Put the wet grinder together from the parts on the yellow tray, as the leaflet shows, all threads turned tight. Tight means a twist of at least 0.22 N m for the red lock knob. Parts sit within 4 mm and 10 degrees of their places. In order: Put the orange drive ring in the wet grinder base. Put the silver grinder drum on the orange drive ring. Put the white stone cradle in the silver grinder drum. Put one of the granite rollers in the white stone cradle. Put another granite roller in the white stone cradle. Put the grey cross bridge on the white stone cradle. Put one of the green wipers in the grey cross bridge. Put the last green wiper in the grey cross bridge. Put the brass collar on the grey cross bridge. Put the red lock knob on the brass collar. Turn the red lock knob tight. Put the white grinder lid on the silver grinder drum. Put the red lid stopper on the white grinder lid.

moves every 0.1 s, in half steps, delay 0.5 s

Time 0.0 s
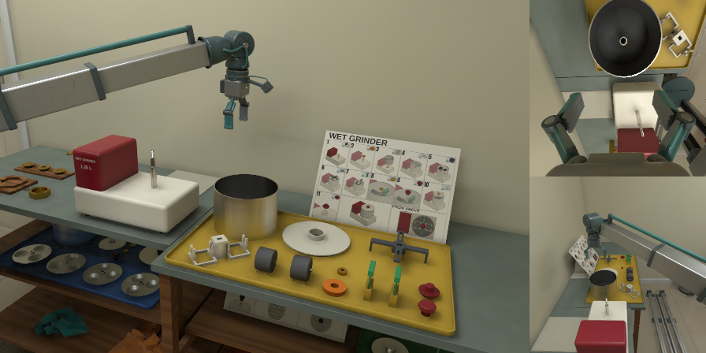C522 R483584562500600500466500406096e462532550

hold
B504500502
B513500506
B525500511
B538500517
B549499522
B557498525
B562497528
B564496529
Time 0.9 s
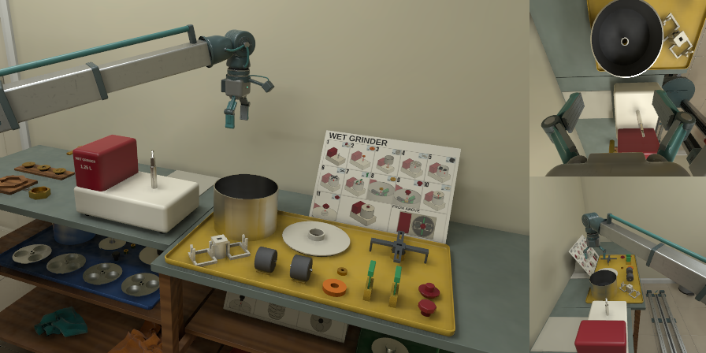C522 R486584564500600500467500405096e465532552

B564494529
B560493528
B554493525
B546493521
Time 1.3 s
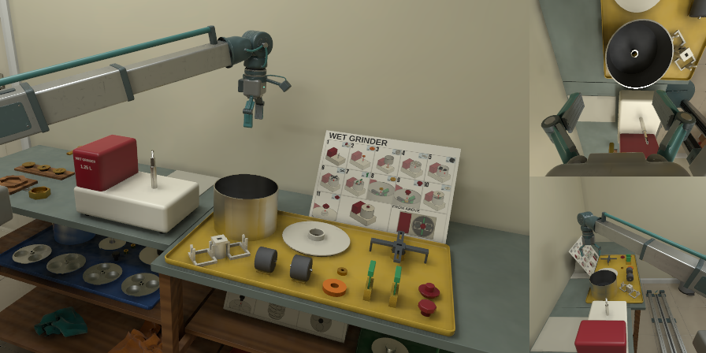C522 R498584569500600500473500404096e475532555

B536493517
B525495512
B512498505
hold
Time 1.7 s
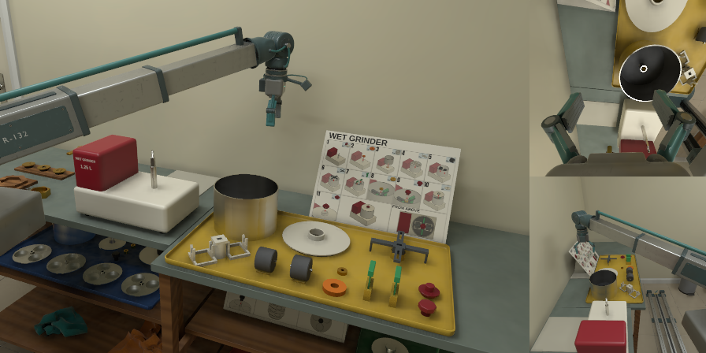C522 R514584577500600500482500402096e495532562

hold
hold
hold
hold
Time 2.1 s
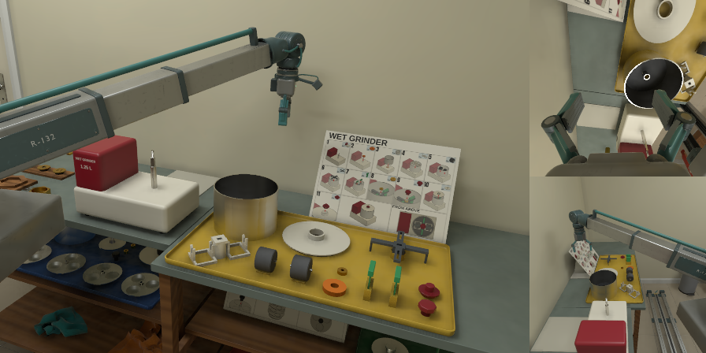C522 R520584579500600500486500401096e501532563

hold
R502504492499494502478
R506512481501486503500
R510522461500472506500
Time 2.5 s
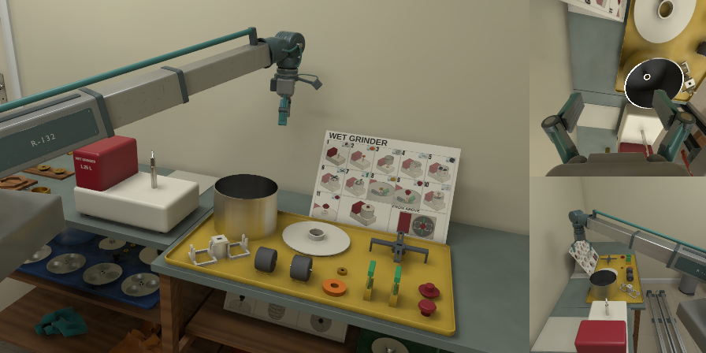C522 R519584579500600500486500401096e501532563

R516532442500458508500
R522542423498444512500
R526550410498434514500
R527552400498428514500
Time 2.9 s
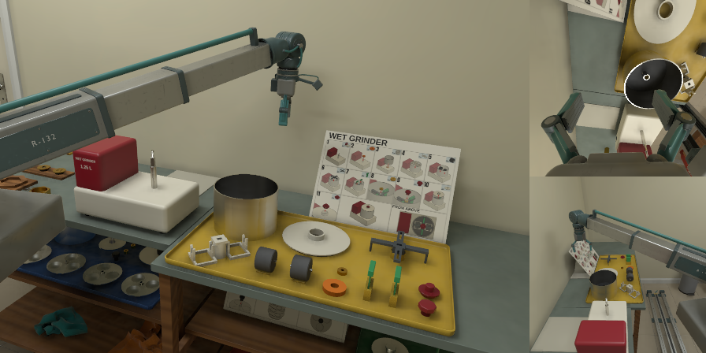C522 R520584579500600500488500401096e501533563

R527554400496424513500
R528554398492424512500
R528554398490424512500
R530556398488426511500
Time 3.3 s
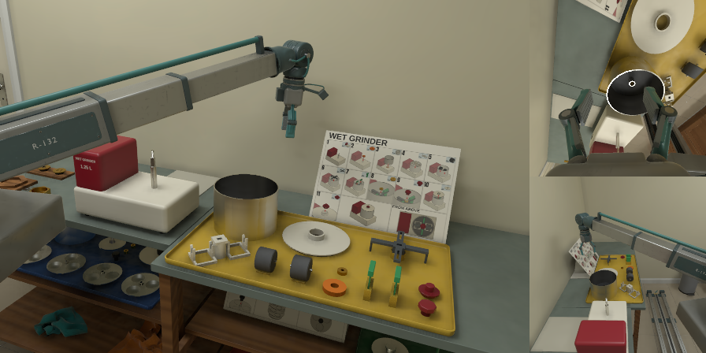C522 R523591566493600498520500402074e508539552

R530556398488426511500
R529554400486426510500
R530554398487424508500
R530554398486424506500
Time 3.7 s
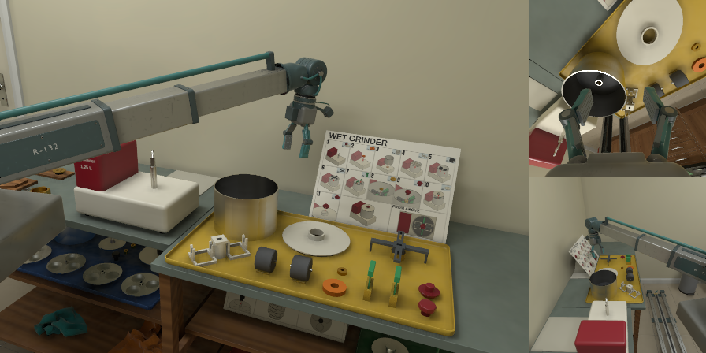C522 R528601548488599490561500421074e514548540

R530554398484424503500
R530554398485426502500
R531554399485426500500
R531556399484426499500
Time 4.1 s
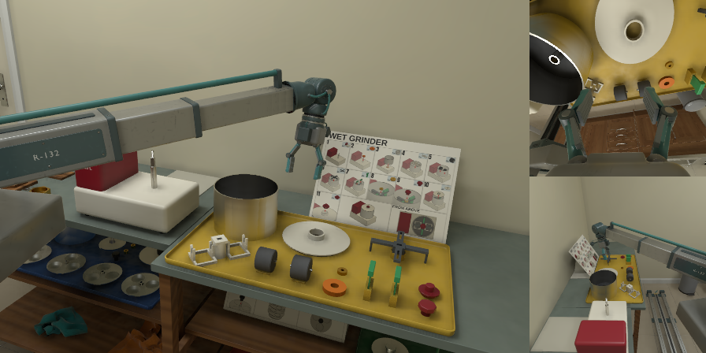C522 R533611530489597478590500456074e518558530

R531554399484424497500
R531554401485424495500
R531554401485424493500
R531558401486426491500
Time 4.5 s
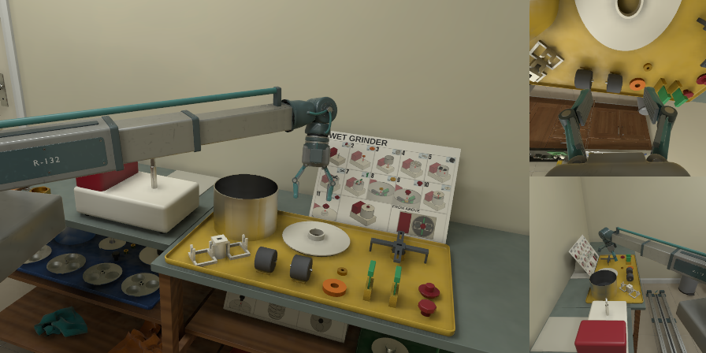C522 R538619514498595467600500495074e517566522

R530564403487426490500
R527568414490434491500
R522568429492444491500
R516560455495464494500
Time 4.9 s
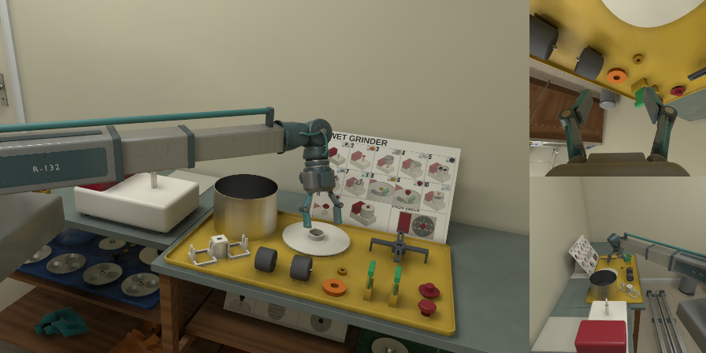C522 R544630494519591462589500545074e511579505

R509546478
R502526492501494498500
hold
hold
